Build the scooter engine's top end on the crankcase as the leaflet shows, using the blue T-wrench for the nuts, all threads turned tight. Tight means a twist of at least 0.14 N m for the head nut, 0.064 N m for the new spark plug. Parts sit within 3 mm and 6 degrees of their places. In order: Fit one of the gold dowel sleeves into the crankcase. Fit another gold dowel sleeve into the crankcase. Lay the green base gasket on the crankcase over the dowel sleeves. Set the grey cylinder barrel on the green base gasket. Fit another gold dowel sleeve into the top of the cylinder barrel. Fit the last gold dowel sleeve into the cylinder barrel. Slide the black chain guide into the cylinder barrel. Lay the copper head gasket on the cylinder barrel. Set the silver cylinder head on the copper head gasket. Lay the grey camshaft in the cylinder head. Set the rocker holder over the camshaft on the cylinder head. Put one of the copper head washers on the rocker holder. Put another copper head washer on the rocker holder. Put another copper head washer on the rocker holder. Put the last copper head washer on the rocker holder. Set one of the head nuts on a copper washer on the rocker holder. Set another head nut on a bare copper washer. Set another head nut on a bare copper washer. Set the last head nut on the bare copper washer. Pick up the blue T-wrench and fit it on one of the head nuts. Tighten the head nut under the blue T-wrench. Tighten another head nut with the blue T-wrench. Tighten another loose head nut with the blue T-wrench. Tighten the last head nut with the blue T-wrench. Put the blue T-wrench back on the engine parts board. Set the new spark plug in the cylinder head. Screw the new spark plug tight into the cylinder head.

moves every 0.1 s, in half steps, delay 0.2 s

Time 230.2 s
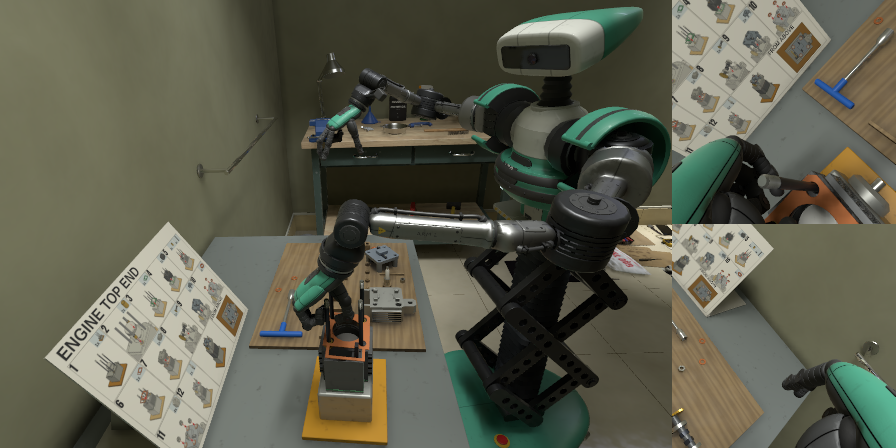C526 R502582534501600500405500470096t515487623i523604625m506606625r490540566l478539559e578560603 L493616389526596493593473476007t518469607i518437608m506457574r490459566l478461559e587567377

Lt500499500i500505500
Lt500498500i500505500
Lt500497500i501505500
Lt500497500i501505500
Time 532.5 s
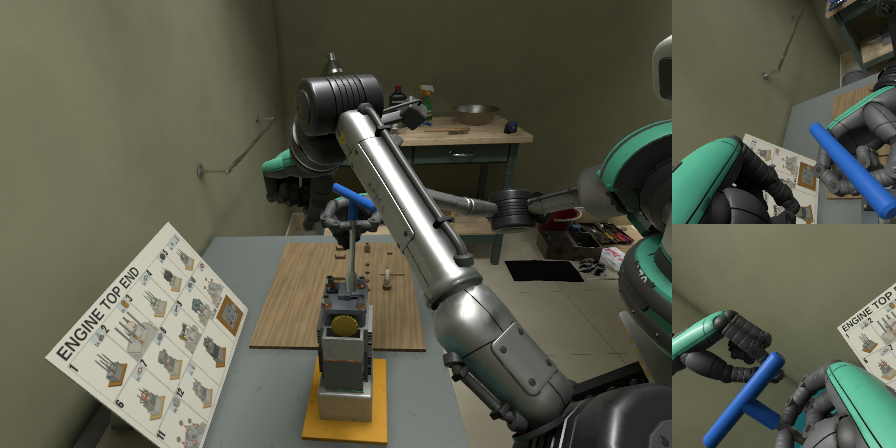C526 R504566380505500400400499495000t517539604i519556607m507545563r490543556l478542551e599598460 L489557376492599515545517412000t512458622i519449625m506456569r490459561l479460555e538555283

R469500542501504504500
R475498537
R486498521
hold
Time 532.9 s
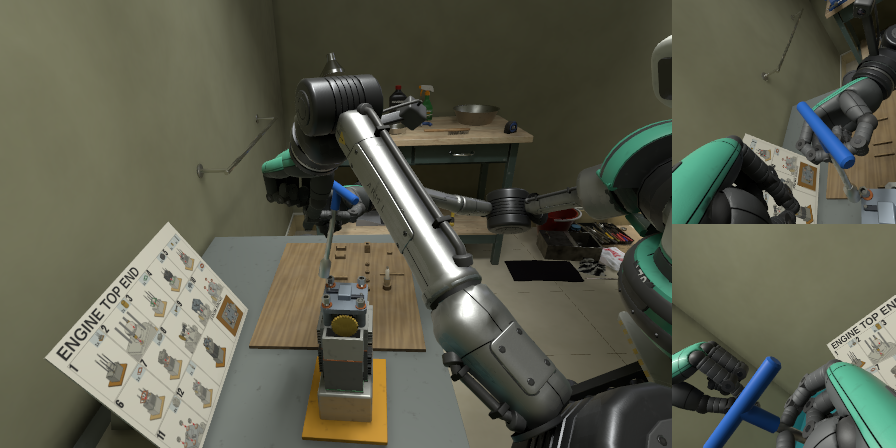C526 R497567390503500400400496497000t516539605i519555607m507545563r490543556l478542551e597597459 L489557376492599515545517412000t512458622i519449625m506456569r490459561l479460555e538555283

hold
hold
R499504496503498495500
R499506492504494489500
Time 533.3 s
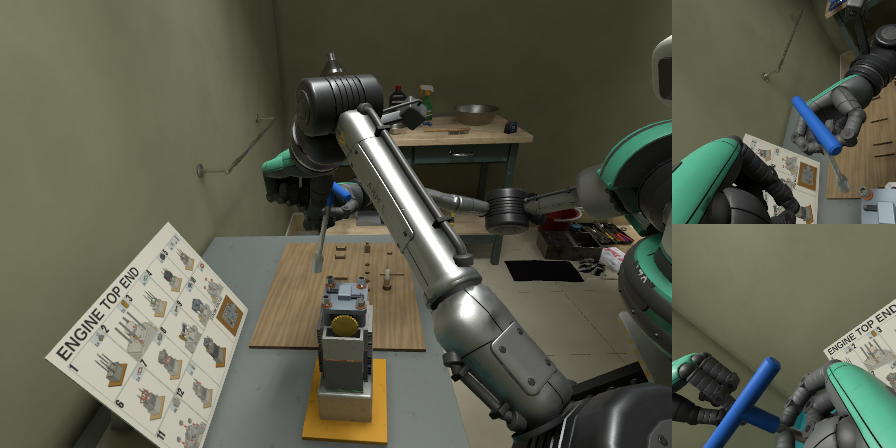C526 R495566392503500400400496497000t516539605i519555607m507545563r490543556l478542551e596597458 L489557376492599515545517412000t512458622i519449625m506456569r490459561l479460555e538555283

R499506492503494485500
R499506492503494485500
R499504496502496491500t505519488
hold
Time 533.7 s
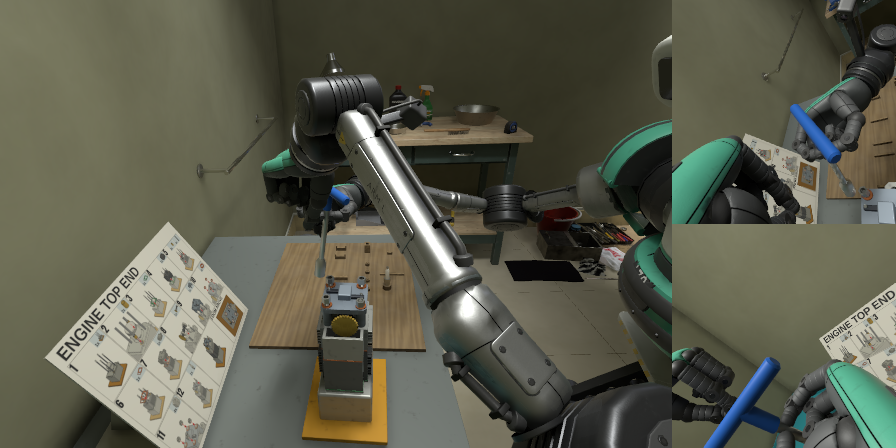C526 R494568391507502400400506493000t516539605i519555607m507545563r490543556l478542551e594594458 L489557376492599515545517412000t512458622i519449625m506456569r490459561l479460555e538555283

hold
hold
hold
R502498502501500494500
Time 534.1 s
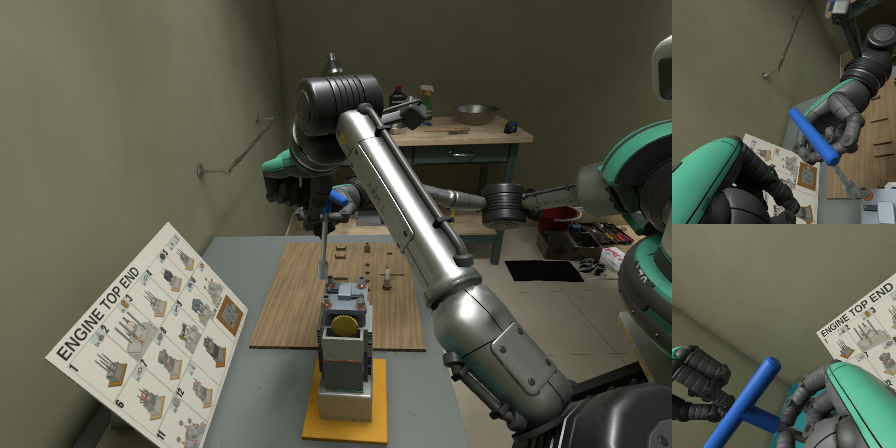C526 R494569390508502400401507492000t516539605i519555607m507545563r490543556l478542551e594594458 L489557376492599515545517412000t512458622i519449625m506456569r490459561l479460555e538555283

R503498504499500486500t506518489
R505498503499502484500
R505498503499502486500
R503498504
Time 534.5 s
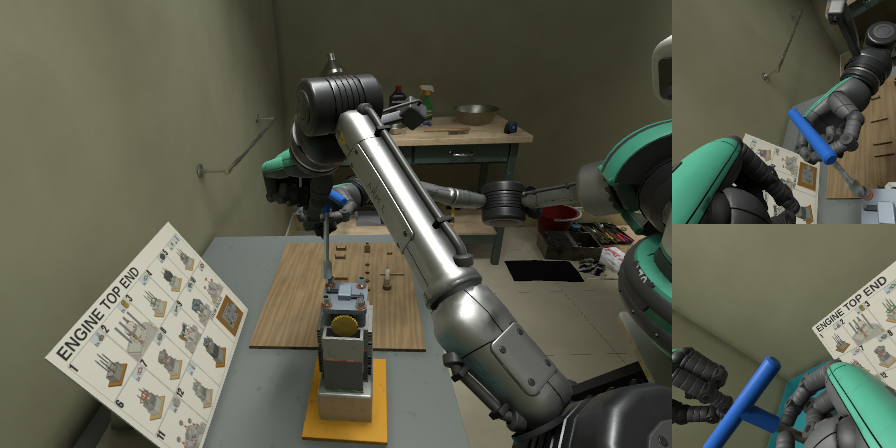C526 R495569391507502400401515493000t517539605i519555607m507545563r490543556l478542551e594592460 L489557376492599515545517412000t512458622i519449625m506456569r490459561l479460555e538555283

R500500502
hold
hold
hold
hold
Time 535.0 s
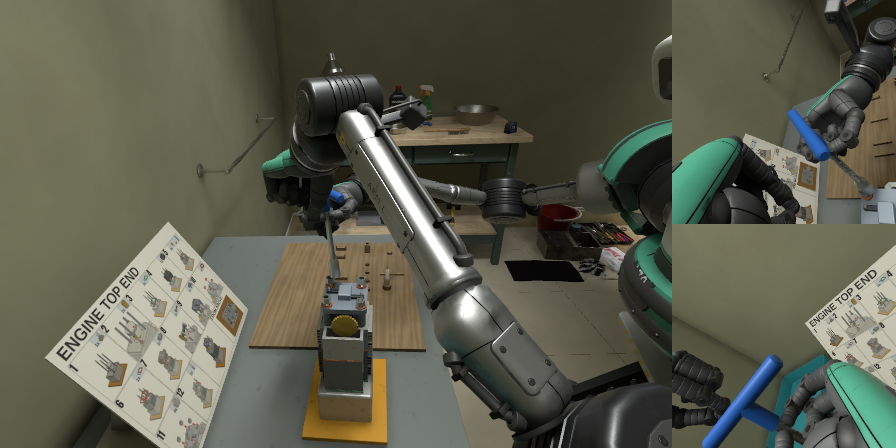C526 R495569391507501400402518493000t518538605i519555607m507545563r490543556l478542551e594591461 L489557376492599515545517412000t512458622i519449625m506456569r490459561l479460555e538555283

hold
R502496500
hold
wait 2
R500500502501500504500
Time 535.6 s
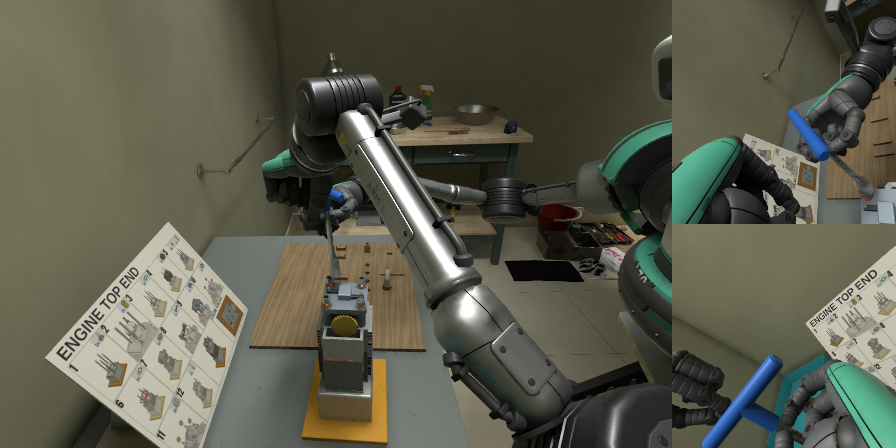C526 R495568391507501400402518493000t518538605i519555607m507545563r490543556l478542551e594591461 L489557376492599515545517412000t512458622i519449625m506456569r490459561l479460555e538555283

R498500502501500506500
R498500500500498508500
R498500500500498508500
hold
R500498500500500502500
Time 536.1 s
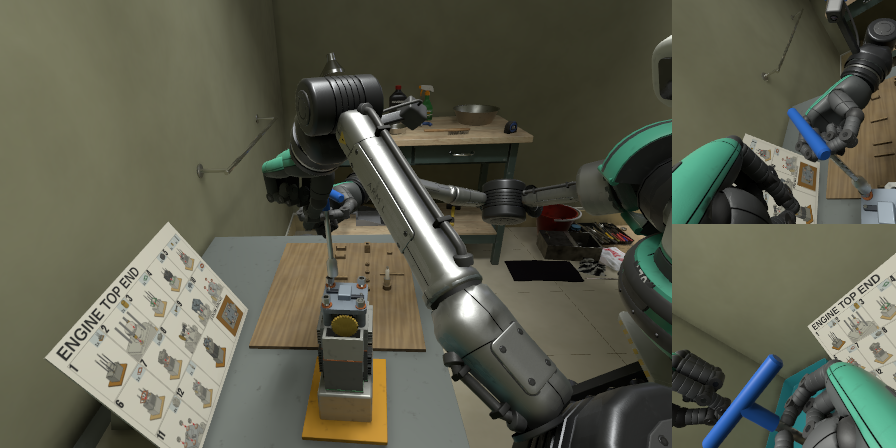C526 R495569392508502400401513493000t518538605i519555607m507545563r490543556l478542551e594593459 L489557376492599515545517412000t512458622i519449625m506456569r490459561l479460555e538555283

hold
hold
R502500498500500502500
R502502498499500504500
R502504498
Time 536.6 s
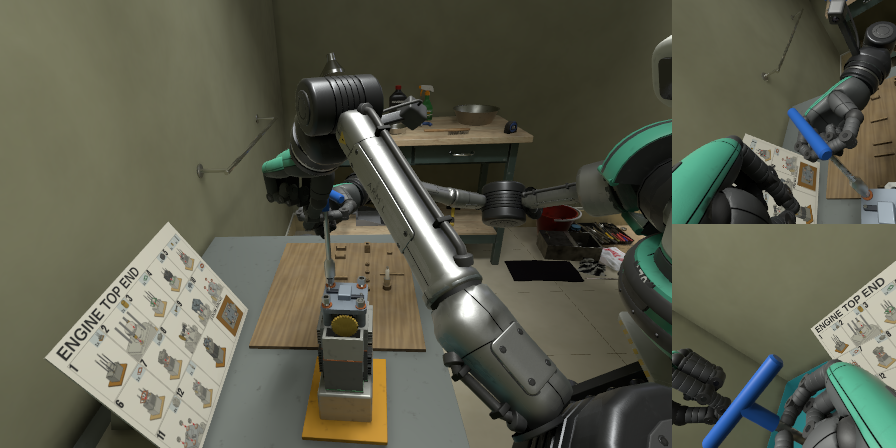C526 R494569392508502400401512493000t518538605i519555607m507545563r490543556l478542551e594593459 L489557376492599515545517412000t512458622i519449625m506456569r490459561l479460555e538555283

R502504498
R502504500
R502504500
R500504500
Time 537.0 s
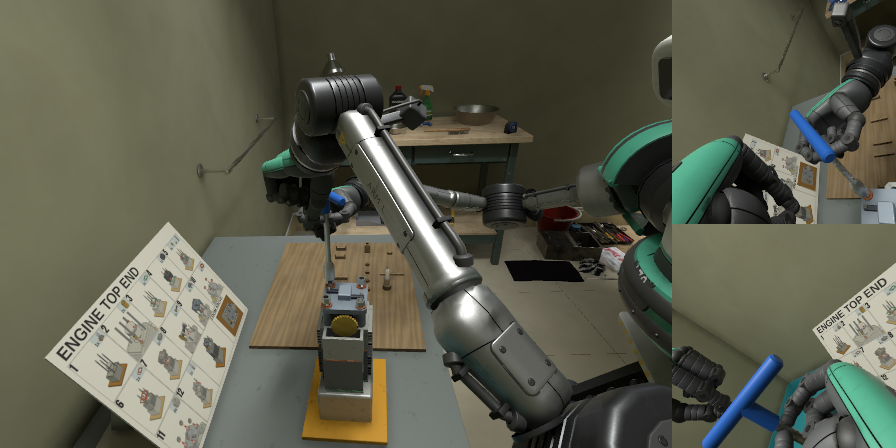C526 R495570391508501400401510492000t518538605i519555607m507545563r490543556l478542551e594594459 L489557376492599515545517412000t512458622i519449625m506456569r490459561l479460555e538555283

hold
hold
hold
hold
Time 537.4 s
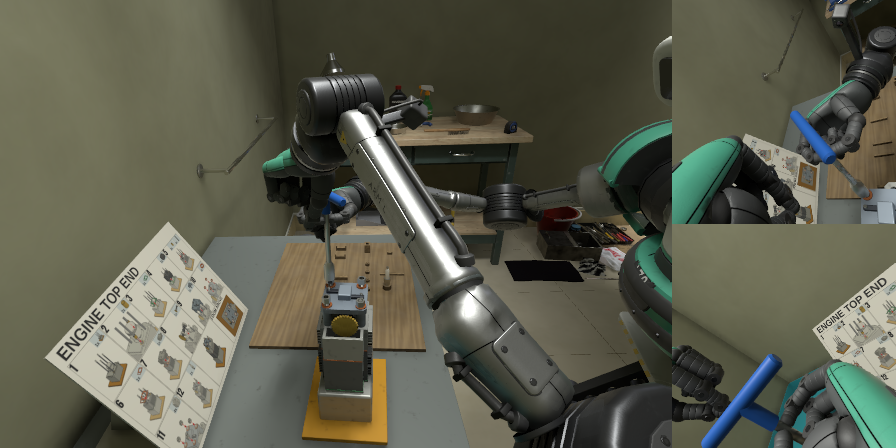C526 R495570391508501400401510492000t518538605i519555607m507545563r490543556l478542551e594594458 L489557376492599515545517412000t512458622i519449625m506456569r490459561l479460555e538555283

hold
hold
hold
hold
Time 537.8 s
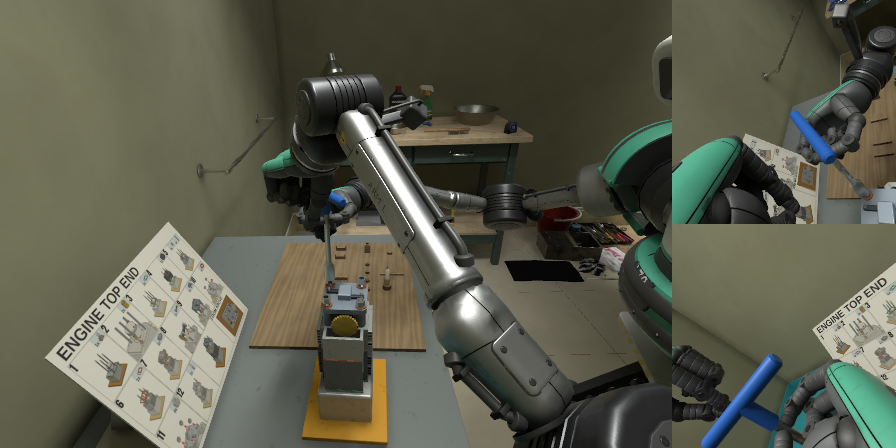C526 R495570391508501400401510492000t518538605i519555607m507545563r490543556l478542551e594594458 L489557376492599515545517412000t512458622i519449625m506456569r490459561l479460555e538555283

hold
hold
hold
hold
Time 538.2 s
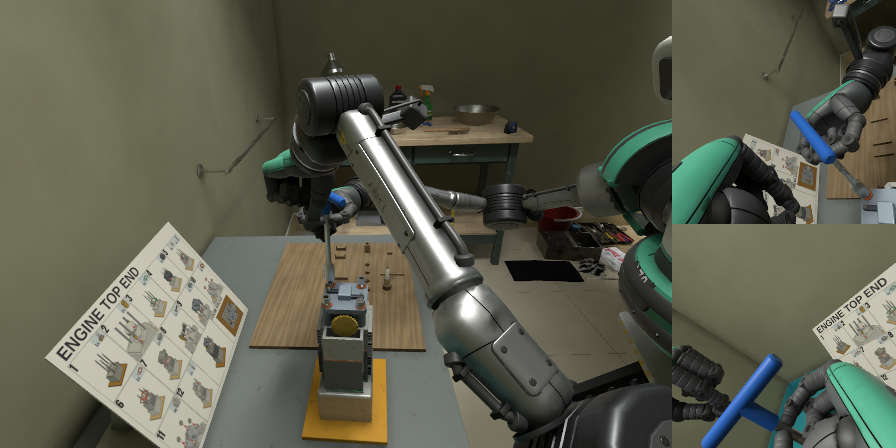C526 R495570391508501400401510492000t518538605i519555607m507545563r490543556l478542551e594594458 L489557376492599515545517412000t512458622i519449625m506456569r490459561l479460555e538555283

Rt504519490i504481485
hold
hold
hold
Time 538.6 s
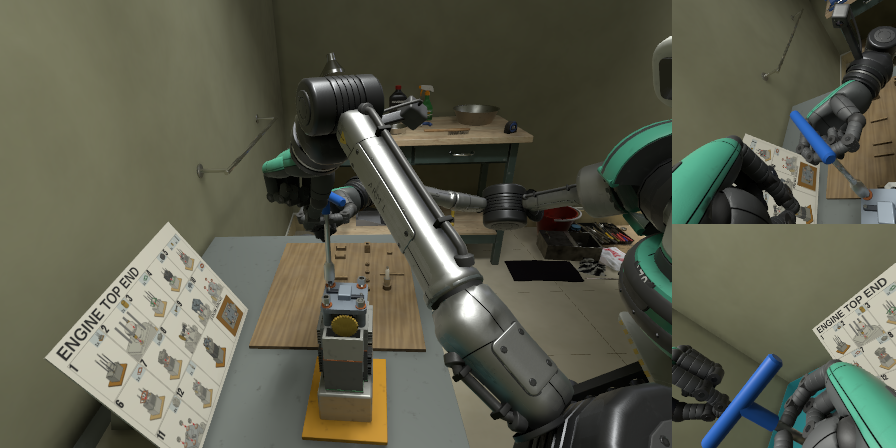C526 R495570391508501400401510492000t518538605i519555607m507545563r490543556l478542551e594594458 L489557376492599515545517412000t512458622i519449625m506456569r490459561l479460555e538555283

hold
hold
hold
hold
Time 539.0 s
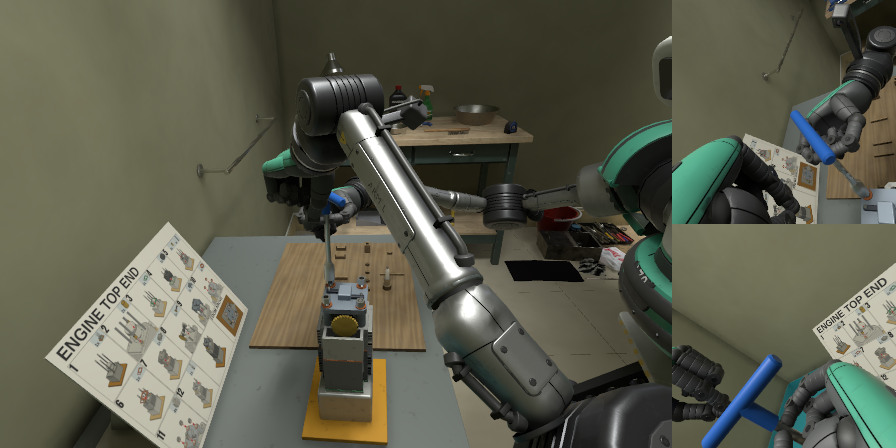C526 R495570391508501400401510492000t518538605i519555607m507545563r490543556l478542551e594594458 L489557376492599515545517412000t512458622i519449625m506456569r490459561l479460555e538555283

hold
hold
R500498500
R500492500
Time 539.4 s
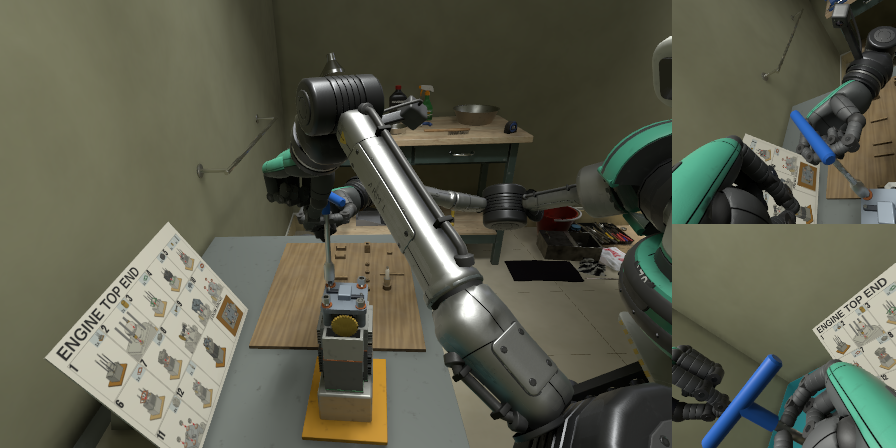C526 R495570391508501400401510492000t518538605i519555607m507545563r490543556l478542551e594594458 L489557376492599515545517412000t512458622i519449625m506456569r490459561l479460555e538555283

R500488502
R502484502
hold
hold
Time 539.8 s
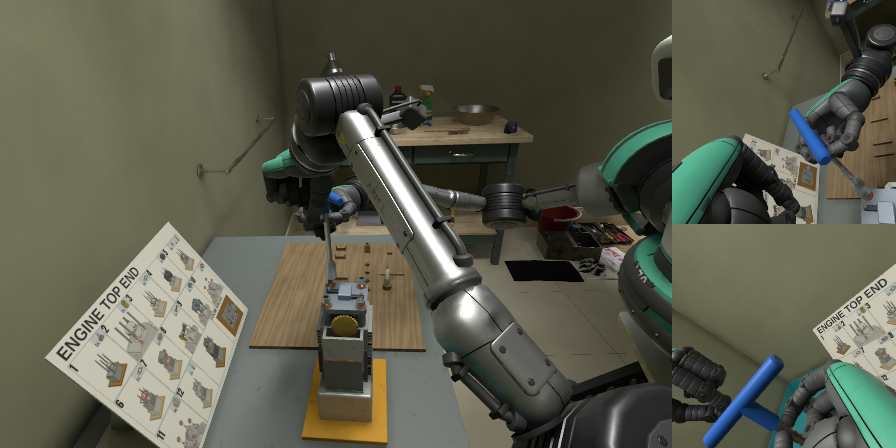C526 R495569392508502400401510492000t518538606i519555607m507545563r490543556l478542551e594593459 L489557376492599515545517412000t512458622i519449625m506456569r490459561l479460555e538555283

hold
hold
hold
hold
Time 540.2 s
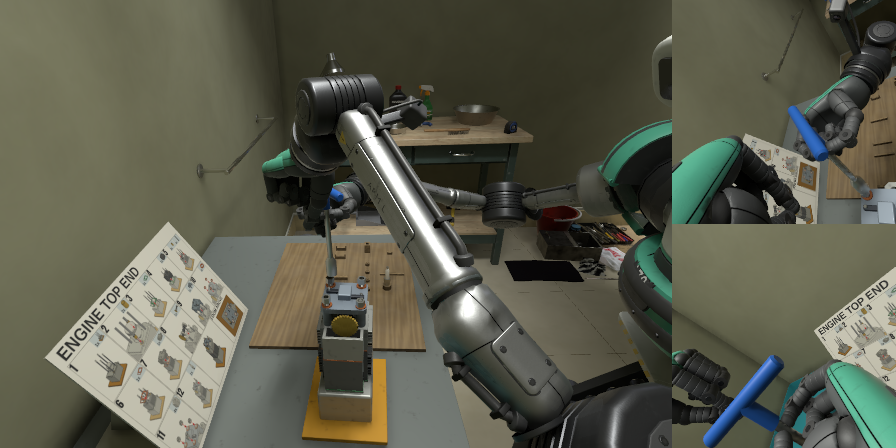C526 R495568392508501400401510492000t518538606i519555607m507545563r490543556l478542551e594593459 L489557376492599515545517412000t512458622i519449625m506456569r490459561l479460555e538555283

hold
hold
hold
hold
